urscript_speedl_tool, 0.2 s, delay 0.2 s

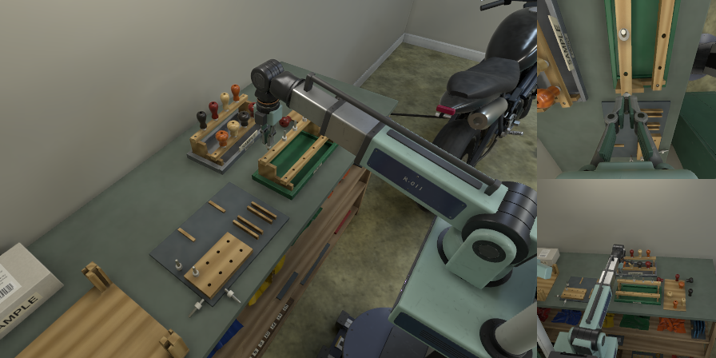R -6 694 807, 0 100 -1, 82 0 -58, 7. Base. Camera 1732, -1 74 68, 100 1 0

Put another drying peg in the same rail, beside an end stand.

speedl(in_tool([0.003, 0.000, 0.020, 0.00, 0.00, 0.00]), a=5)
rq_move(255)
set_base([0.000, 0.000, 0.00])
